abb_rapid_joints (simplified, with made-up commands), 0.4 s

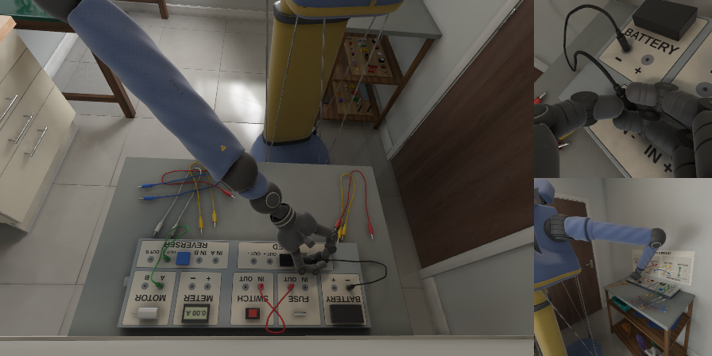R joints 77 54 -119 98 -2 -3 -165, 825 -234 62, 50 57 -65, 43 -82 -38, 0, tips 0 -11 158, 15 12 161, -15 1 159. Torso joints 862. Base. Camera 961 -482 793, -49 17 -86, 21 97 8
MoveAbsJ [76.7,54.3,-119.4,97.9,-1.9,-3.1,-164.7], v10, fine, tool0;
g_MoveTo 0.0;
Set_thumb [0.0,-11.4,158.3];
Set_index [15.2,11.8,160.7];
Set_middle [-15.2,0.6,159.2];
Set_torso [862.1];
Set_base [0.0,0.0,0.0];

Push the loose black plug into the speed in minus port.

MoveAbsJ [76.3,53.9,-119.3,97.6,-1.6,-3.2,-164.8], v20, fine, tool0;
g_MoveTo 0.5;
Set_thumb [0.0,-7.7,155.9];
Set_index [15.2,6.2,157.9];
Set_middle [-15.2,-0.9,158.4];
